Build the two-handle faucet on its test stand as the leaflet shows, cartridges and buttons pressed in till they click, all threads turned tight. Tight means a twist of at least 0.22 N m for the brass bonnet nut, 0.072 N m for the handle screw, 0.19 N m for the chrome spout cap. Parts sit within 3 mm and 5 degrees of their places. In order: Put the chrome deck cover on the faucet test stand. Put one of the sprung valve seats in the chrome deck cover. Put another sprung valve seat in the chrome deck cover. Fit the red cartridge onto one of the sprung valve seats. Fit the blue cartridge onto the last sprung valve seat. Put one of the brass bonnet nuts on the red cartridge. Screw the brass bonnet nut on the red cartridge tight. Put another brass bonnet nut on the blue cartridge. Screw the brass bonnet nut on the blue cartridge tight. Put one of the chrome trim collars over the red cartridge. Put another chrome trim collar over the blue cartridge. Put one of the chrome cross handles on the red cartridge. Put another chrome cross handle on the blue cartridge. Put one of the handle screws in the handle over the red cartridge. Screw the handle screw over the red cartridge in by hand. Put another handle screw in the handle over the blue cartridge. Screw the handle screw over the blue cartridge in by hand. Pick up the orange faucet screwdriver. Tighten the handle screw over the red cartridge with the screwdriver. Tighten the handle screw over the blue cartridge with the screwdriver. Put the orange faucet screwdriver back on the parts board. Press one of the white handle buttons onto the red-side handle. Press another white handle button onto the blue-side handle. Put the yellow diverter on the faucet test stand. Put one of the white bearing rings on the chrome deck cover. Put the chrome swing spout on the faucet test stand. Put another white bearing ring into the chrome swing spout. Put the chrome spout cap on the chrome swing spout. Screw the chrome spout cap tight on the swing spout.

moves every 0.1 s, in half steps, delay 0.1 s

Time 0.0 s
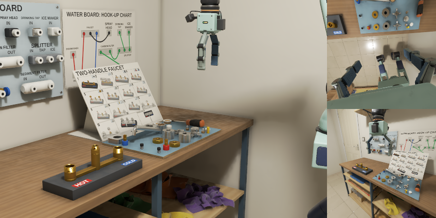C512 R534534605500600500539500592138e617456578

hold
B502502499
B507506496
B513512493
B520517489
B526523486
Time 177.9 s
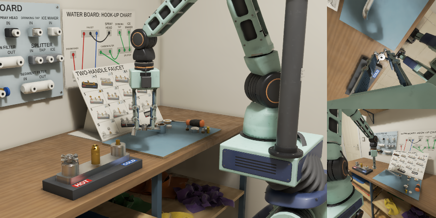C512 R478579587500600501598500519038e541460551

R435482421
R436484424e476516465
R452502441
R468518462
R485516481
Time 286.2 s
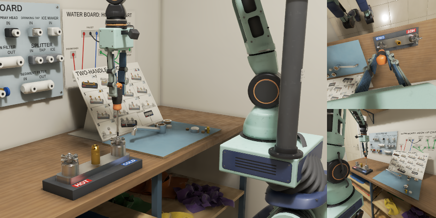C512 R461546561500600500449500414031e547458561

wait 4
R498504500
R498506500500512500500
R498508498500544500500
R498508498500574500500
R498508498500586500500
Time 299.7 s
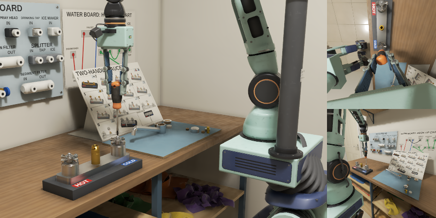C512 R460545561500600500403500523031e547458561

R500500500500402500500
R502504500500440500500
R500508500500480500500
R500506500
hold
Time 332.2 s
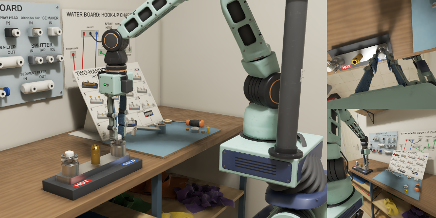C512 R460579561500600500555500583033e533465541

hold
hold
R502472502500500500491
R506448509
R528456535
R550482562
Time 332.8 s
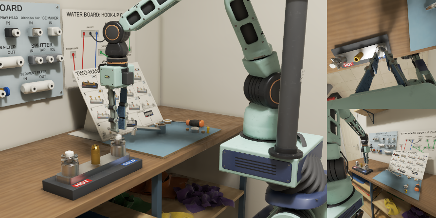C512 R462572563500600500555500583024e536463542

R563500578
R563508578
R565512581
R565512581
R565512579
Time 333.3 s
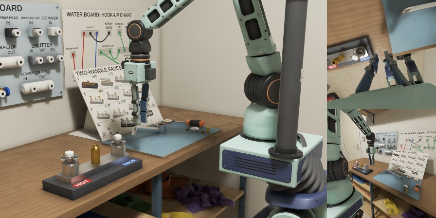C512 R479573584500600500555501583024e546458551

R565512581
R565512579
R565512581
R563510580e500500514
R563512578e494502513
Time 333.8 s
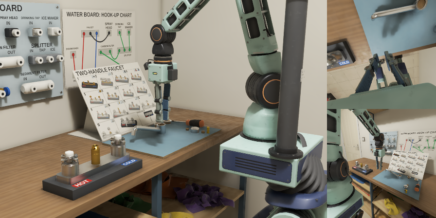C512 R497577606500600500555501583024e551457558

R563512578e491504517
R565512581e486506522
R565512581e479508525
R565512581
R563512578
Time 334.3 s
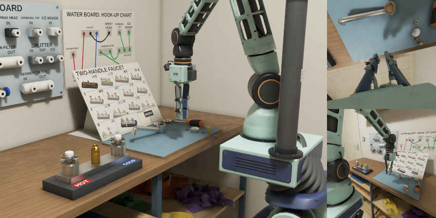C512 R515580627500600500555501583024e548458564

R565512579
R563512578500502500500
R565512581
R565514581
R560514576
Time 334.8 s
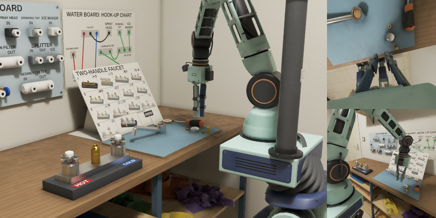C512 R533583649499600499556501583024e542462577

R546524559e481524549
R530532536e481522537
R514522515
hold
hold
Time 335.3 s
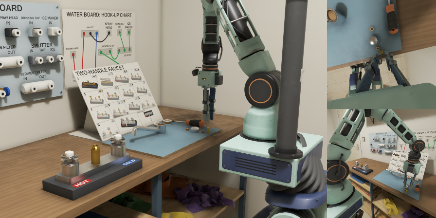C512 R542589660500600499556501583024e538468589

hold
hold
hold
R498518500
R498536500
R500544502500500498500
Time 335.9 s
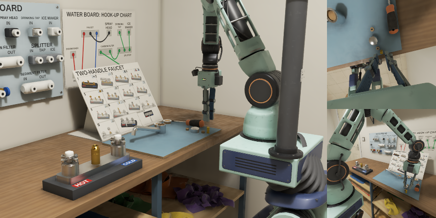C512 R542590660500600500556500583024e537469589

R500538500
R500522500
hold
hold
R500500500500500500476
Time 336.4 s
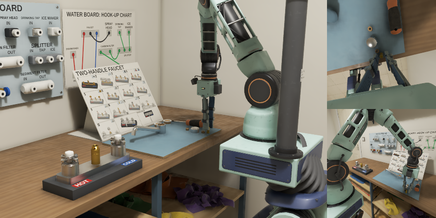C512 R542598660501600500556500583024e535472593

hold
hold
hold
hold
hold
hold
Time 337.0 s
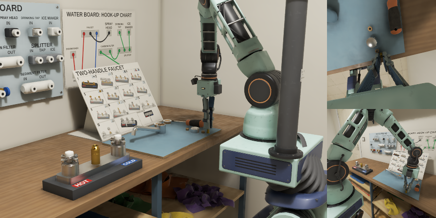C512 R542598660501600500556500583011e535472593

hold
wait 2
R498476498
R492452490
R472450465
R450464436500498500500
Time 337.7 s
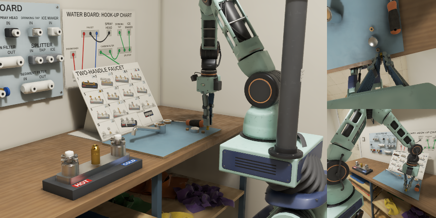C512 R541593659500600500556500583010e537469590

R439474422
R435478418500500500500e514476431
R433480417
R432480415
R433480417
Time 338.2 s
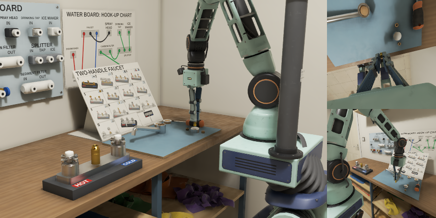C512 R525585639500600501556499583010e542461571

R434482415
R434482415
R432482415
R433480417
R431480417
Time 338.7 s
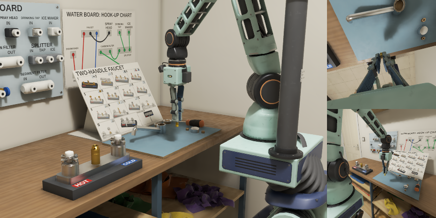C512 R506580616501600501556499583010e549457560

R433482417
R433482417e496500475
R433480417
R433482417
R433482417
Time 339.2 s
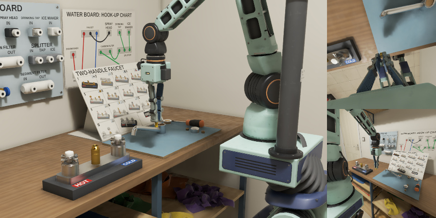C512 R488574594501600501556499583010e550457554

R434482415
R432480415
R431480417
R433482417e470514464
R435484418500500502500e468518462
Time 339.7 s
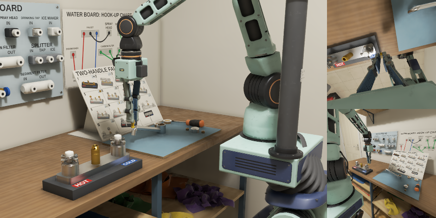C512 R469569571501600501556499583010e544460547

R432482415e466520462
R433484417e462522465
R435494419e458528464
R440510424e457532466
R458532448e464528473
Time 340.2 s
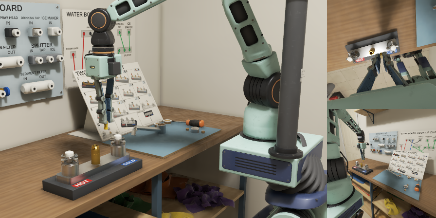C512 R451565548501600501556499583010e533466536

R478546474e475520483
R493534493e489508494
R498512500e498502500
hold
hold
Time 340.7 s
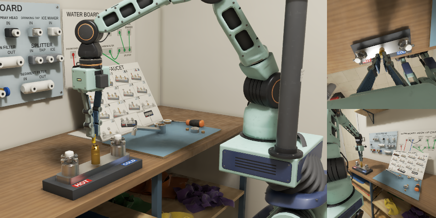C512 R445572540500600500556500583010e526471532

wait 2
R502500500
R504502499
hold
R504502499
hold
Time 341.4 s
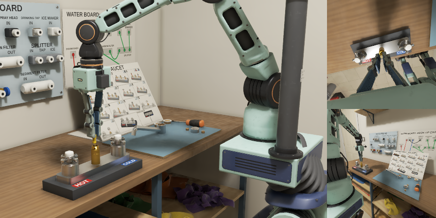C512 R446573540500600500556500583010e527471532

R502502500
R500506500
R500510500
R500510500
R500510500
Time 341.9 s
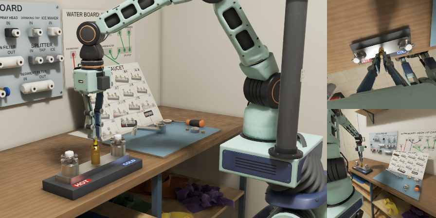C512 R446574540500600500556500583010e527471532

R500512500
R500512500
R500512500
R500510500
R500512500
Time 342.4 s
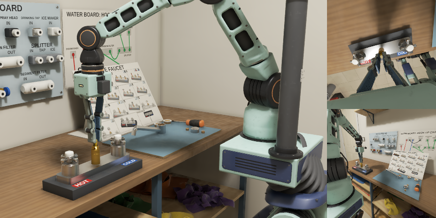C512 R446577540500600500556500583010e526471532

R500512500
R500512500
R500510500
R500508500
R500500500
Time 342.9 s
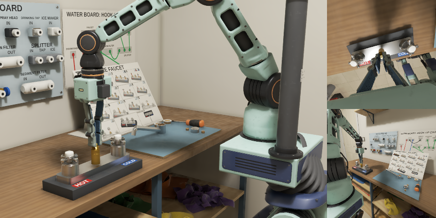C512 R446579540500600500556500583010e525472531

hold
hold
hold
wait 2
R500498500498500500513
hold
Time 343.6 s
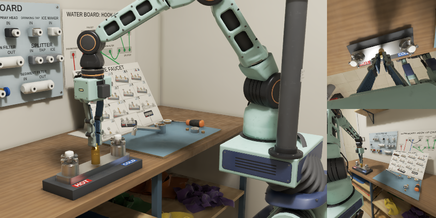C512 R446579540500600500556500583010e525472531

R500498500500500500500
hold
hold
hold
R496476497500500500529
R494454491500496500500
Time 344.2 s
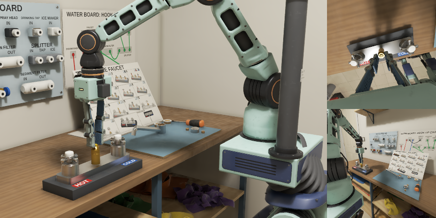C512 R446579540500600500556500583023e525472532

R484458475500474500500
R471478456500450500500
R463494447500440500500
R461500442500438500500
R461502442500436500500
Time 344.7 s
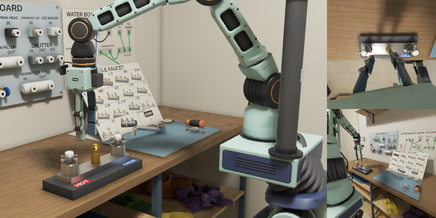C512 R440571532500600500527500596052e523473532

R463504445500440500500
R473516459498456500500
R484526475498474500500
R494520491
R497506495500498502500
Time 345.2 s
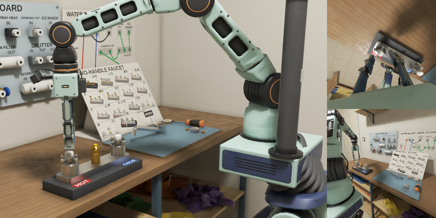C512 R432574520501600500482500598052e515480529

R500500500
hold
R500502502
R502516500
R502532498e496508489
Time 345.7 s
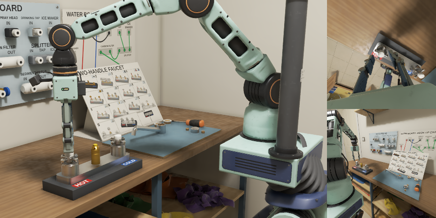C512 R432575519500600500481500598052e515480529

R502538498
R502534500
R500520502
hold
hold
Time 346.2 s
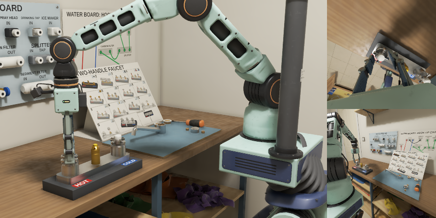C512 R432583519500600500481500598052e514483528

R500500500500500500460
R500500500500500500460
R500500500500500500460
R500500500500500500460
R502500500500500500490
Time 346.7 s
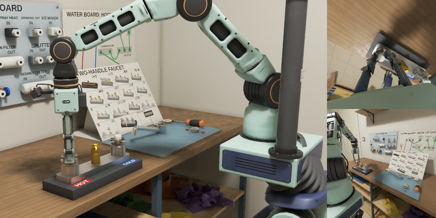C512 R432583519500600500480500598039e514483528

R502500500500502500490
R502500500500502500490
R502500500500502500490
hold
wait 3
R502500500500500498511
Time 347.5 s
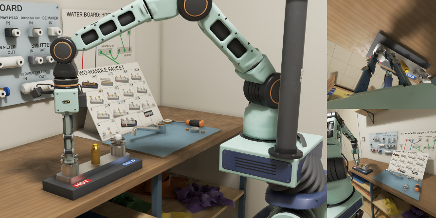C512 R432583519500600500481500598038e514482528

hold
hold
hold
hold
hold
R500474500
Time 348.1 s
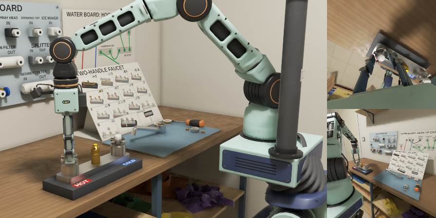C512 R432583519501600500481500598049e514483528

R500446502
R502426513
R509428528500502500500
R520452558500508500500
R531482589500514500500
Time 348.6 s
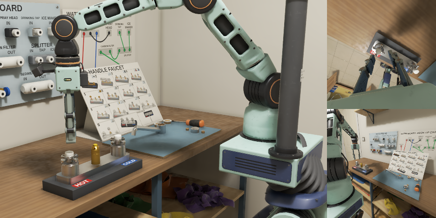C512 R434568523500600500482500598049e518478531

R535504604500516500500
R537510604500514500500e523476530
R537514604500514498500
R537514604500514498500
R535514604500514500500
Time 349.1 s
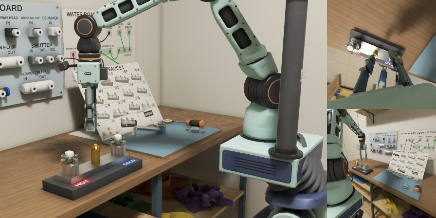C512 R444570551500600500496500600049e525470540

R537514604500514500500
R537514604502514498500
R536514606502514498500
R537512602500514500500e499498526
R537514604500514500500
